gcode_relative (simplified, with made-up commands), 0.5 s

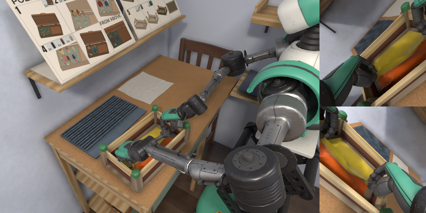R 396 235 869, 3 0 -100, 100 7 3, 0, tips 18 38 123, 23 51 124, 7 45 125, -10 43 56, -22 42 51. L 418 450 873, 2 1 -100, -97 23 -2, 0, tips 20 -47 122, 23 -61 124, 5 -45 123, -10 -43 56, -22 -41 51. Base. Camera 35 800 1585, 44 -62 -65, -81 -58 0

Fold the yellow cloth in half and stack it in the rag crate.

T1 G91 G1 X-0.8 Y-0.5 Z-0.5
T2 G91 G1 X-0.5 Y-0.3 Z-1.5
